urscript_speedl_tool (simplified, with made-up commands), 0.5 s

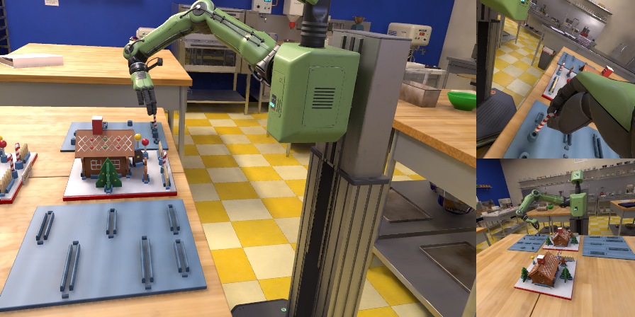R -269 367 1328, 21 97 -13, 25 -18 -95, 1, tips 16 38 125, 24 55 125, 7 53 126, -10 42 58. Base. Camera 471, 3 36 93, 100 -8 0

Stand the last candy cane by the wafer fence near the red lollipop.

speedl(in_tool([0.008, 0.007, -0.045, 0.00, 0.00, 0.00]), a=5)
rq_move(255)
set_thumb([0.000, 0.000, 0.000])
set_index([0.000, 0.000, 0.000])
set_middle([0.000, 0.000, 0.000])
set_ring([0.000, 0.000, 0.000])
set_base([0.000, 0.000, 0.000])
